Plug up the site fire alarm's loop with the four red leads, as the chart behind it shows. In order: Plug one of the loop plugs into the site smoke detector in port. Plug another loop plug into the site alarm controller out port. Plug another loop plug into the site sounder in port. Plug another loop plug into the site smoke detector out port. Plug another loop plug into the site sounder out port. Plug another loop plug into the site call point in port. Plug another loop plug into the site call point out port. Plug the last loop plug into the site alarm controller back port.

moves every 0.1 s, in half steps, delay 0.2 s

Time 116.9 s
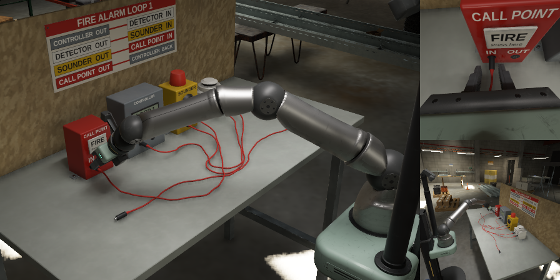C528 R415694586442572539556500583032e537629561

R518482471499464496500
R519484469499464496500
R519486467498466498500
R517488465499466496500
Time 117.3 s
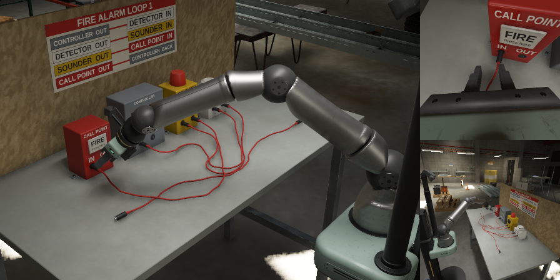C528 R419690580436573522532499595032e543621568

R517490465497464495500
R519494465499464496500e520500553
R519496465499466496500
R520498463499466496500
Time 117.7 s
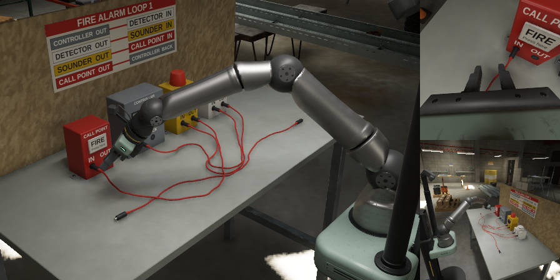C528 R423688572434575504505500600032e548619578

R520500463499466496500
R520502463501466496500
R520504463501464496500
R520504463499464496500
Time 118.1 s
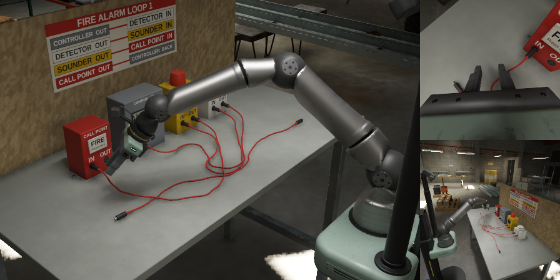C528 R428688562439578485476499597032e551621586

R519506465501466496500
R520508463500466498500
R521510466500466498500
R521514468501466496500
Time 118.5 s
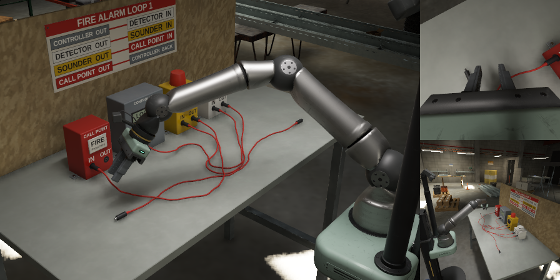C528 R432689555445579472454500589032e550626593

R519516467501464496500
R519520469503464496500
R518524473503466496500
R516526473502468498500
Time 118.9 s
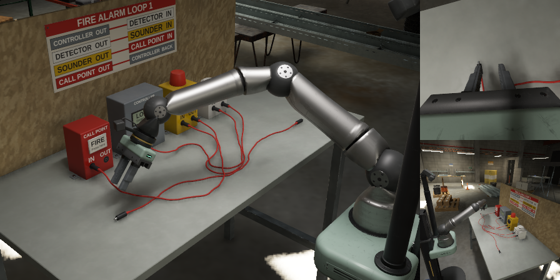C528 R436692549457581460432500573032e548633597

R512526480502474498500
R509522486500484498500e489528506
R506512493500492498500
R502504500500498500500
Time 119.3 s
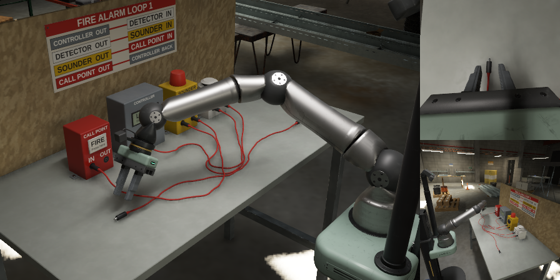C528 R439698544466582454419500559032e545639598

hold
R500500500
R498502498500502500500
R497520495500514500500
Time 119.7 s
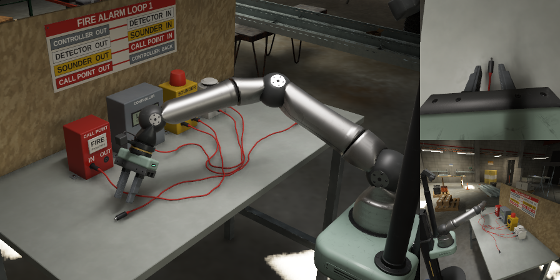C528 R439698544467582453419500558032e545640598

R493540493500524500500
R493544493500522500500
R495538495500516500500
R498528498
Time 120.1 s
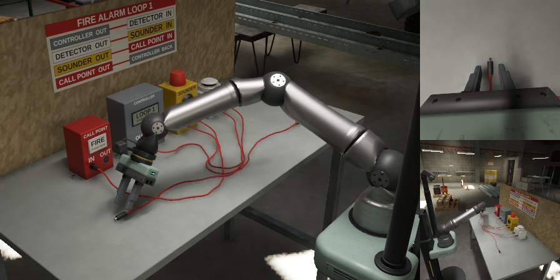C528 R438705542461582458427500568032e545638597

R500518500500502500500
hold
R500502500
R500500500500500500468
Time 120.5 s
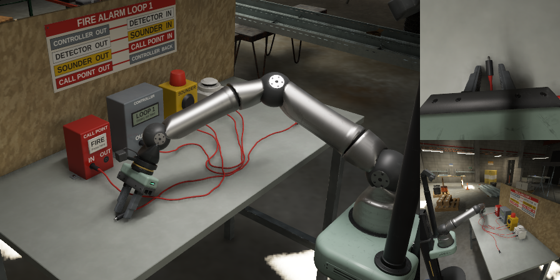C528 R438709542459582459430500571032e544639596

hold
hold
hold
hold
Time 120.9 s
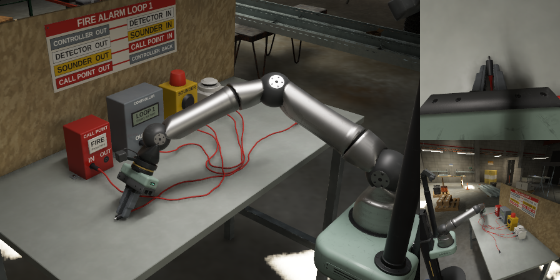C528 R438709542459582459430500571012e544639596

hold
R500482502500506500500
R499462506500512500500
R498452512500520500500
R494450517500530500500
R493450523500536500500
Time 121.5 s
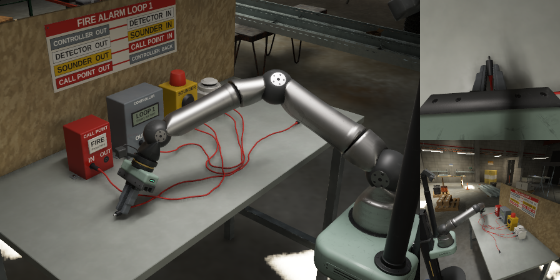C528 R438704543457582462434500576012e546633595

R492452527502536500500
R492458537502536500500
R491464543500536500500
R492470549500536500500
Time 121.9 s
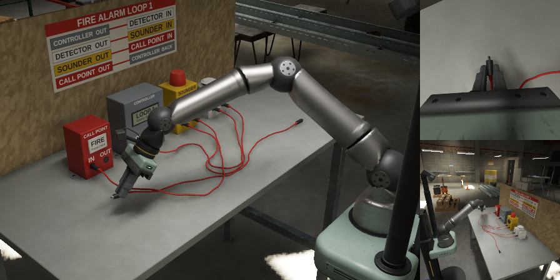C528 R436693549448582475457500590012e551621587

R492476551500536500500e511476478
R491484555500536500500e506482479
R490492559500536500500e502486478
R490496557502536500500e498490477
